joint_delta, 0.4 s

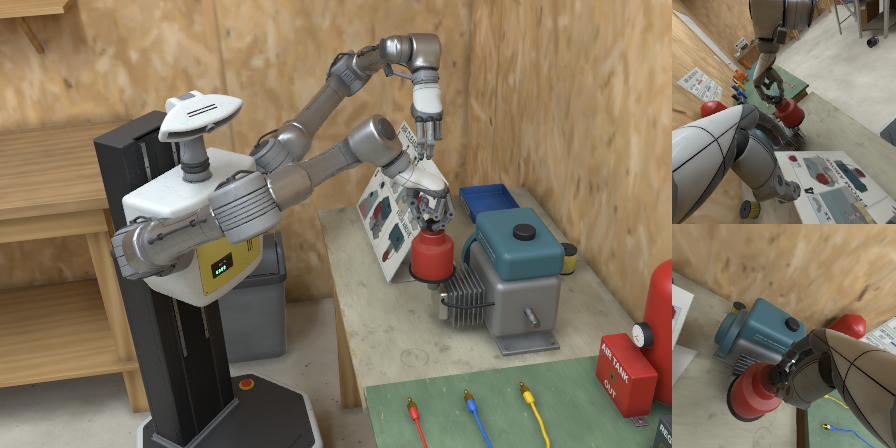R joints 118 35 -80 107 83 -71 77, 574 135 273, 1 -1 -100, 90 43 1, 17, tips 17 42 133, 25 83 135, 5 67 133, -11 46 60. L joints 120 109 -82 118 134 -77 -14, 449 365 332, 0 0 -100, -57 82 0, 65, tips 12 -10 134, 26 -91 135, 7 -92 135, -11 -44 72. Torso joints 535. Base. Camera 1143 -1069 1045, -48 72 -50, 85 53 -5

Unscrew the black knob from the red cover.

R500499500499501500500485t503526489i499482497m501491496r500500500 L499500499499500500499501t500501500i500500500m500499500r501500500 B500500501
